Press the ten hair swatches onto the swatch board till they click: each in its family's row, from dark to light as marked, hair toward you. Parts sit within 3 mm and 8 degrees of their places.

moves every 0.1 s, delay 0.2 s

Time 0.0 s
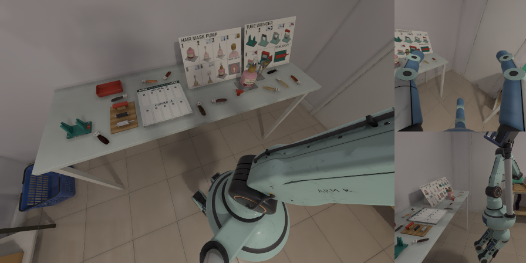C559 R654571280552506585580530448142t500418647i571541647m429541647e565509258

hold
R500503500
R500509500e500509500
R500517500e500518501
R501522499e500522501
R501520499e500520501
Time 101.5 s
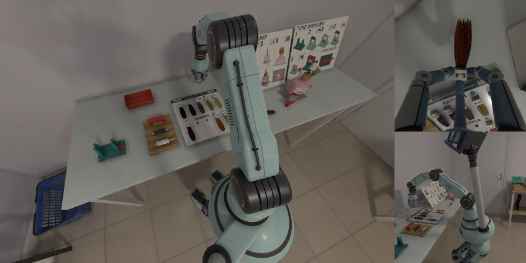C559 R503633422498599512584508446021t500480646i517512645m487507643e521541335

R501492481517460491500t500518491i480483487m515491491
R502494480515460489500t500519490i479482486m516491490
R503496479513460486500
R503497478512461484500
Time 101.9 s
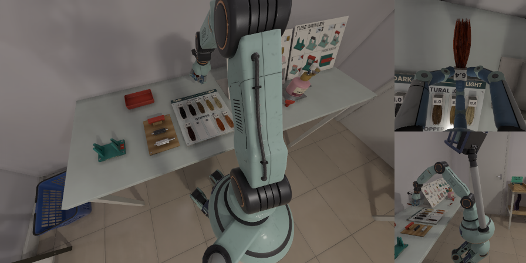C559 R503627415491593535600507506020t500480646i517512645m488507643e523525319

R502498477510461483500
R503499476507461481500i480481486
R503500474504461480500
R503500473502461480500
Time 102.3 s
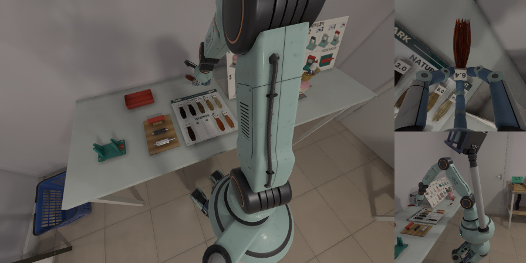C559 R504625406488588547577479560020t500480646i517512645m488507643e524518308

R504500472499461480500
R505500471497461480500
R505500471495461481500
R504499470493460482500i479481485m514491491
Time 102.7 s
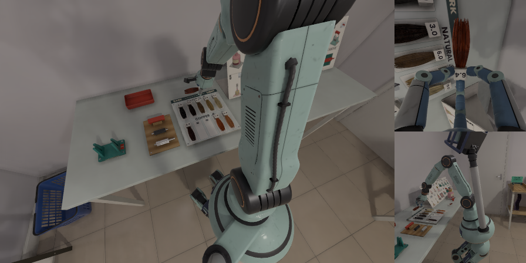C559 R506625394488589543522460589020t500480646i518511645m489507643e526514301

R504500469491460484500
R505501468490460485500
R506502468488461487500
R506503467487461488500
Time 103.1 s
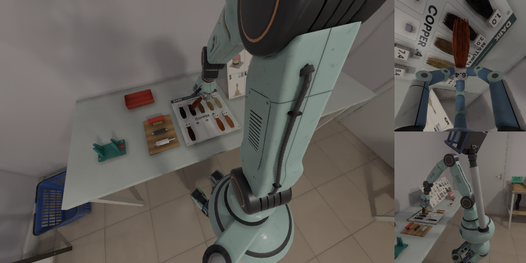C559 R508626380491595529457470585020t500480646i518511645m489507643e527512295

R505505467486461491500t500520490i480480485m513491492
R506509467484462493500
R505518474487471495500
R503525483491480497500
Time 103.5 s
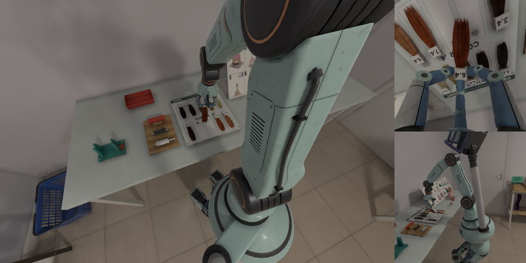C559 R510627365497600508412494548020t500480646i518511645m489507643e527511293

R501524491494489499500
R500518497t501515493i486484490m505496497
R500510499t501514493m504496498
Rt501515493
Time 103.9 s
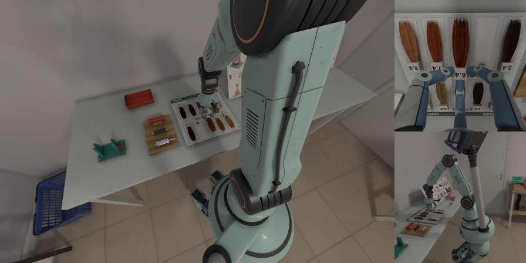C559 R512636356502600493401503517020t500480646i518510645m489507643e525514299

hold
hold
R501502501499500498500
R501504502498500496500
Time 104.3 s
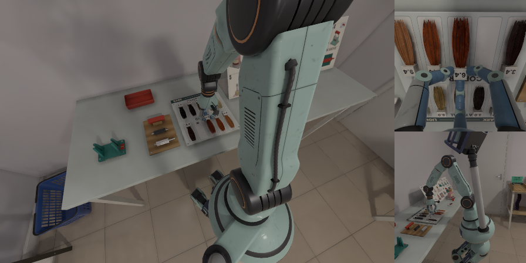C559 R512639356502600493401503517021t500479646i518510645m488507643e524514301

R500504501498500497500
R500504500
R500505500
R500506500
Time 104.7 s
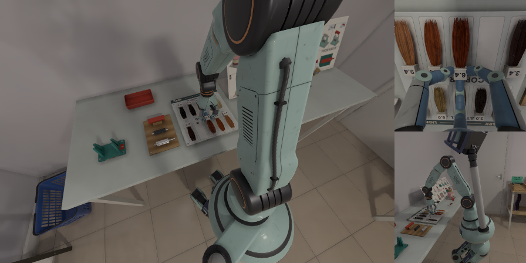C559 R512640356506599491402507516021t500479646i518510645m488507643e523516303

R500508500t501516492i487483490
R500512500t501518491i484482489m507495497
R500511500t501520490i482481487m509494495
R500512500i476487486m516491489
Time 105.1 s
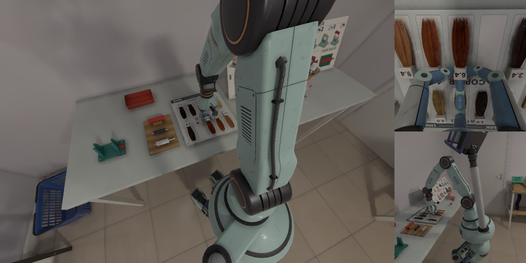C559 R512643356506599490402507516021t500479646i518510645m488507643e523516305

hold
R501508499
R501501499
R501495499
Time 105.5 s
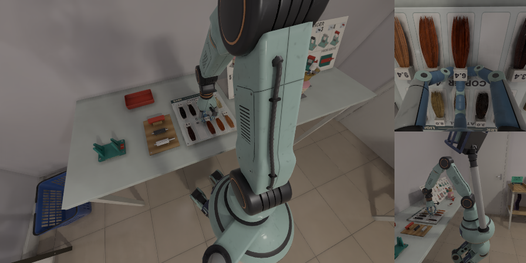C559 R512644356506599490402507516019t500480645i518511644m490506641e522517306

R500495499
hold
hold
Rt500509496i488492494m508495495
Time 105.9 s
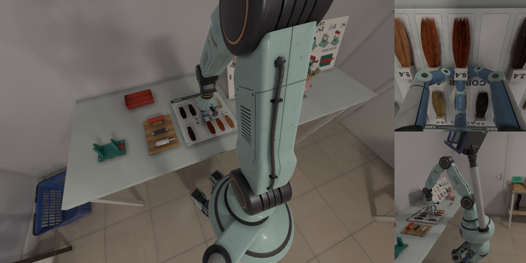C559 R512643356506599490402507516019t500481645i517512645m490507642e523517305

R500494500t500501500i499500500m501500500
R500489500t500498500i502501500m498501500
R501484500501502500500t500496500i503502500m497502500
R506480500503510500500t500489500i510504500m488507502
R511479500506520501500t500489501i510504501m486507503
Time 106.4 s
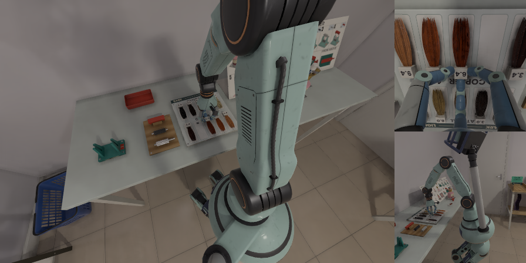C559 R512641356506599491402507516023t500479646i518514646m488508643e523516304

R518484501509531502500t500492500m487507503
R523491502511539502500t500496500m492504502
R524495502511543503500i502500500m495502501
R524497502511543505500
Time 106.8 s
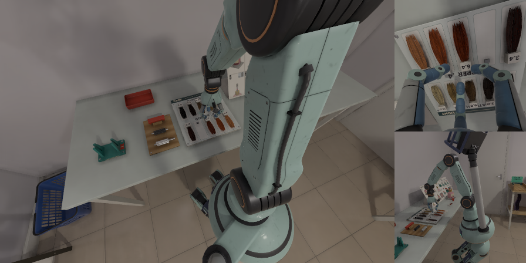C559 R517633356502600498410503544045t500468647i527517646m476514645e527512295

R525498502510543506500
R525498502510543506500
R524499502509542507500
R524499503508543508500
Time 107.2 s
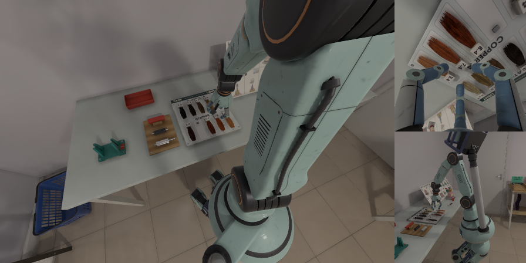C559 R528631358499599514456487589051t500466646i529517646m472516646e530509287

R525500503508543509500
R524500502508542510500
R524500502507542511500
R525500503507542511500
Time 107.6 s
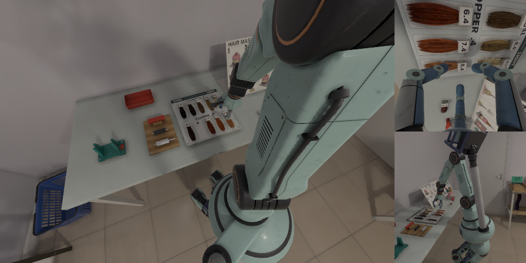C559 R539631360500596527522474594051t500466646i529517646m471516646e531508283

R525501503505542511500
R525500503504542512500
R525500504502542513500
R525501504500542513500
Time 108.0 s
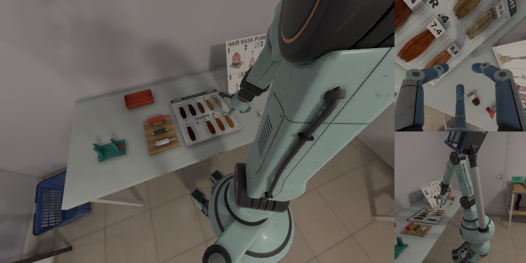C559 R550631361503594535578476558051t500466646i529517646m471516646e532508283

R525501504499542512500
R524500503498542512500
R524500503497543511500
R525500504497543511500
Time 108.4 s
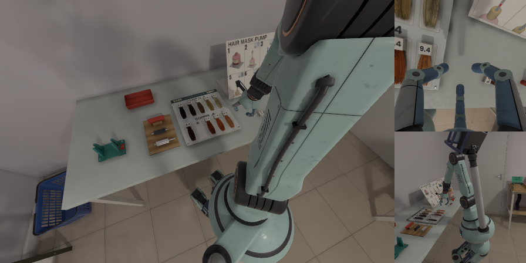C559 R561631363506594533600494498051t500466646i529517646m471516646e534508288

R525500505497543510500
R525500505496544510500
R525500504495543509500
R525501504495543508500
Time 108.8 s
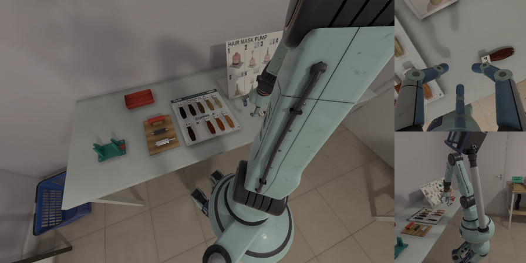C559 R572631364507597523578509438051t500466646i529517646m471516646e538510294

R525502504494544508500
R524502504493543507500
R522502504493539506500
R518503504494532504500
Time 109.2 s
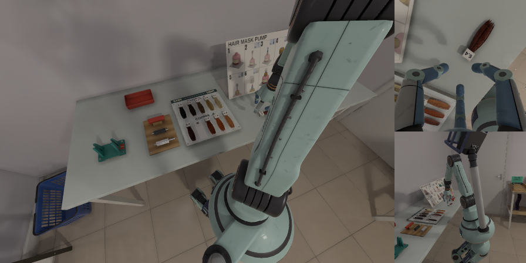C559 R583631366505599511521510403051t500466646i529517646m471516646e545513303

R512506502496521502500
R505509501498510501500
R501506500
R500502500
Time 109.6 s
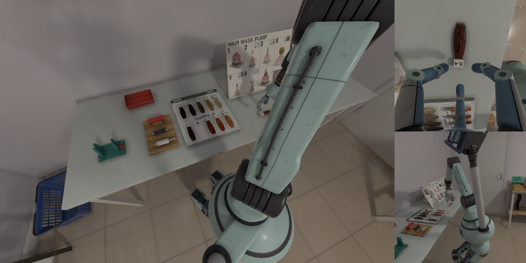C559 R591633367500600500474501404051t500466646i529517646m471516646e551518310

hold
hold
R498506501
R496513502
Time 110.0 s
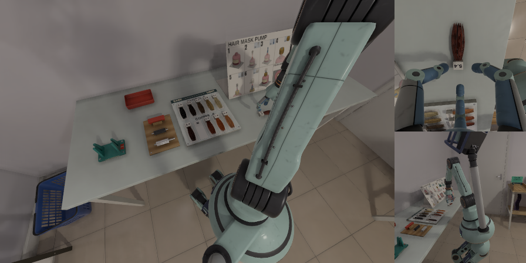C559 R591635367500600500471500404051t500466646i529517646m471516646e552518311

R496519502
R497522502
R498519501
R500513500
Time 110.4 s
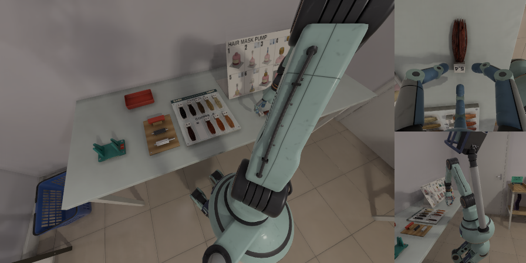C559 R590641368500600500471500404051t500466646i529517646m471516646e553520314

R500506500
hold
hold
hold
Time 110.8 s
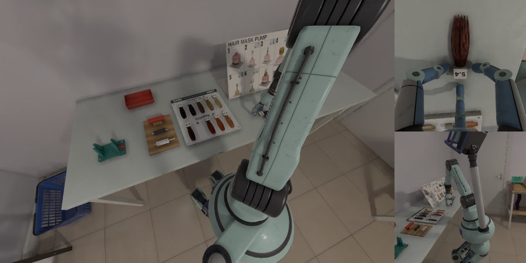C559 R589646368500600500471500404051t500466646i529517646m471516646e554522317

Rt500511500i490494500m510495500
R500501500
Rt500512500i490494500m510494500
R500499500t500511500i490494500m509494500
Rt500506498i493496497m507496497
R500498500t500512493i484490490m515492491
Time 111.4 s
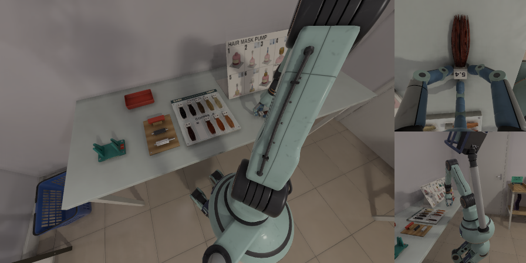C559 R589646368500600500471500404031t500477647i520512646m480512646e554523317

R500493500t500518489i476483482m521488485
R499485500501499500500t500519490m518490488
R495475499503492498500t500513494i485487491m510495495
R489468497505483497500t500512494i487487491m508497496
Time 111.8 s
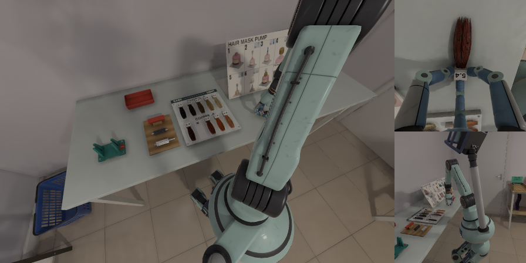C559 R589644368500600500471500404021t500480645i517512645m488507643e554522316

R480472495508471494500
R474479494510462492500t500514493i485485490m510496495
R472485494510458491500t500516492i483484488m512495493
R472489493509457489500t500518491i480483486m515493492
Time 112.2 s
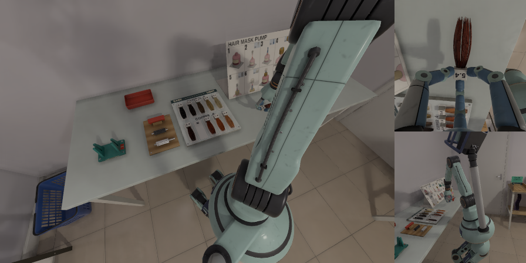C559 R585633367504600509497509400021t500480646i517512645m488506643e546515305

R472493493508457488500t500519490i479482485m515493491
R471494494507456487500
R471496494506456486500m514493492
R471497494505457486500
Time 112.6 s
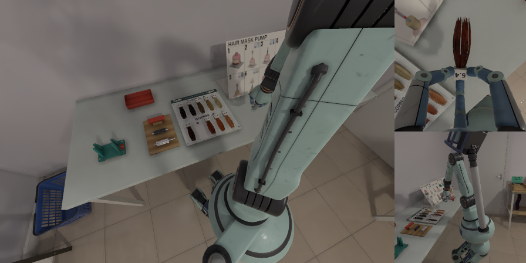C559 R572627365509596527559517421020t500480645i517511645m488506643e537509291

R471498494503457485500i479481485
R471499494501457485500
R471500494498456485500
R470500495497456485500
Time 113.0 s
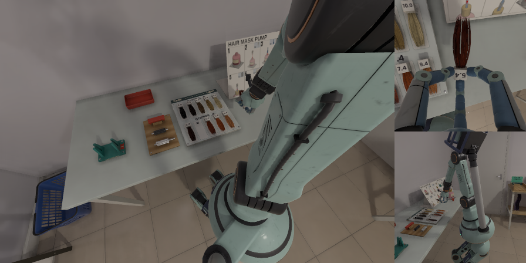C559 R559626362508591540597503475020t500480645i517511645m488506643e532507280

R471499495498457486500i480480484m514494492
R471499495498457486500
R470499495498457485500
R470499495498457485500m513494493
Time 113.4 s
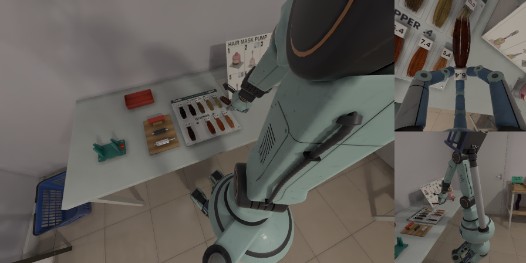C559 R547626360502591542590480539020t500480645i517511645m489506643e531506275

R471500495498457486500
R471500495497457487500
R470500495496456487500
R470501496494457487500i479480484m511494494
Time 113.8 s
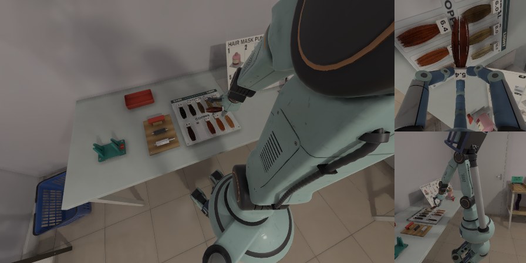C559 R533626357497592539540465585020t500480645i518511645m489507642e531506272

R471502496493457488500
R471503496491457489500
R472504496490457490500
R472505497489457491500t500520489
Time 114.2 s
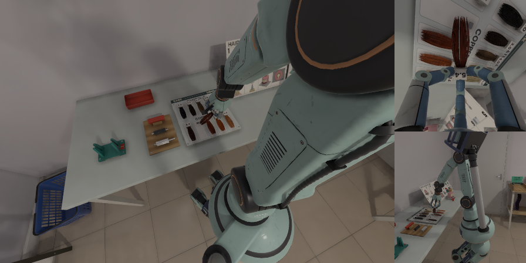C559 R520626355494596528472471592020t500480645i518511645m489507643e531506275

R472508497487457492500
R472510497487458493500t500518491i481481486m508496497
R476515497488463495500t500519490i480480485m509495496
R481519498489470497500t501520489i479479483m511494494
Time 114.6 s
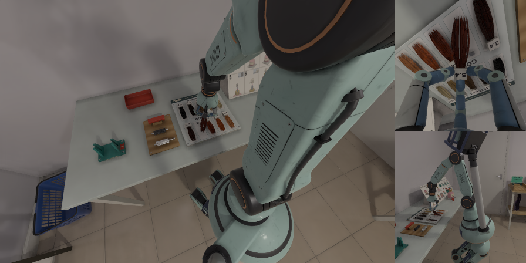C559 R508629353497600508418492557020t500480645i518511645m489507643e528508285

R489519499493483499500t501518491i481480486m508496496
R496517499t501519490i480480485m509495495
R500510499t501514493i486483489m502499499
R501503500500500500500i485482489
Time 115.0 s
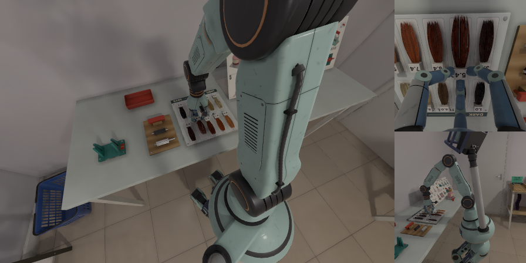C559 R500636351502600493402504517020t500480645i518511645m489507643e522514297

hold
Rt501515493
R500500500501500500500
R500501499503500501500
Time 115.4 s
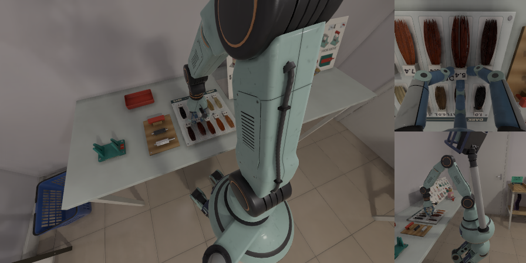C559 R500639351502600493401504516021t500480645i518511645m488507644e521514299

R500503499505501501500
R500504500
R500504500501500501500
R500505500
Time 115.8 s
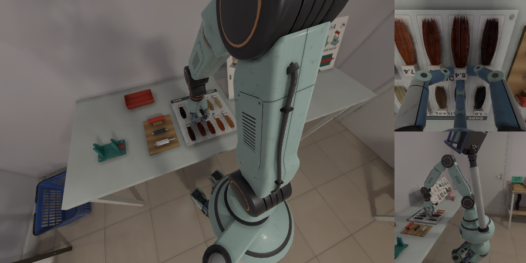C559 R500639351501600497402502517021t500480645i518511645m488507644e521514298

R500506500
R500508500
R500510500
R500510500t501516492i484481488m503498499
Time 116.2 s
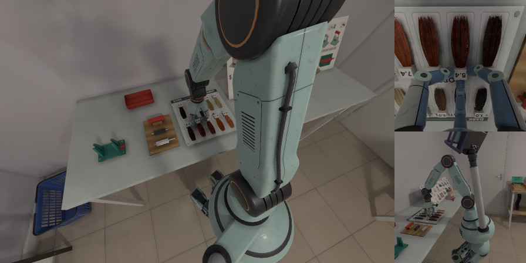C559 R500642351501600498402501517021t500480645i518511645m488507644e521514299

R500511500t500515493i480488489m513492491
Rt500517492i478487487m516490489
R500507500t500518492i477486487m516490489
R500500500
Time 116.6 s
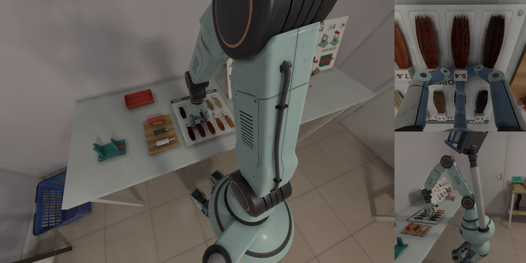C559 R500643351501600498401501517020t500480645i518511644m488507643e520515301

R500495500
R500495500
hold
R500496500
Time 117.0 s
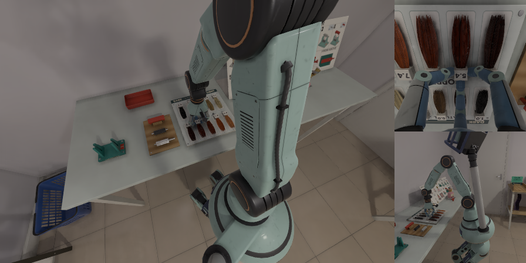C559 R500643351501600497401501517020t500481645i517512645m489507643e521515300

hold
Rt500514494i483488490m512492492
R500496500t500505498i494496497m504497497
R500494500t500499500i501500500m499501500
R500490500t500497500i502501500m497502500
R500484500t500495499i504502499m496503500
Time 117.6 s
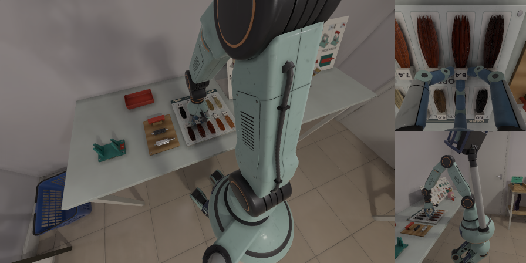C559 R500642351501600498401501517021t500480646i518513646m488507643e521515299

R500474500t500488500i511505500m486508502
R500462501501500500500i510504501m486507503
R499451502503500501500t500493501m488506503
R498445503505500502500i503500501
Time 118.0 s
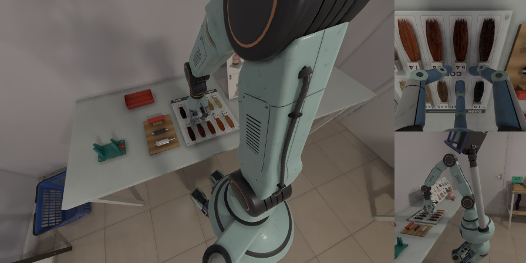C559 R500633351500600498401501517038t500471646i524516645m481512644e523512294

R497442505507500503500m496502501
R496447509509500505500t500499500i501500500
R493464516515500507500
R490482520520500509500
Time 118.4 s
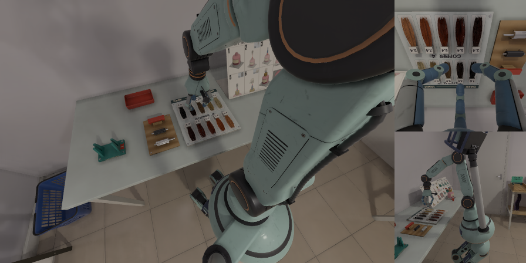C559 R499608353496600508402495517050t500467646i529517647m472516647e530507279

R490494519520500510500
R492498516518500508500
R495500511513500506500
R497501505507500504500
